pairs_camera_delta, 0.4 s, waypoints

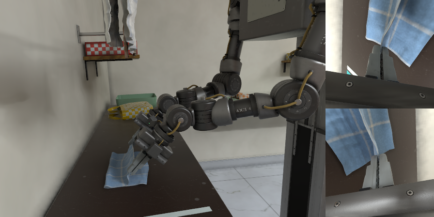R -121 136 905, -66 75 6, -74 -63 -22, 2. L -91 183 683, -66 75 6, 74 63 23, 2. Base. Camera 1162, -4 -98 -20

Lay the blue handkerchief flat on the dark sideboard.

R: position x=+20 y=+17 z=+6 rotation rx=+0.4 ry=+0.4 rz=-1.9 grip=+1 | L: position x=+20 y=+18 z=+6 rotation rx=+0.3 ry=+0.3 rz=-1.4 grip=+1 | base forward=+0 left=+0 turn_left=+0.0
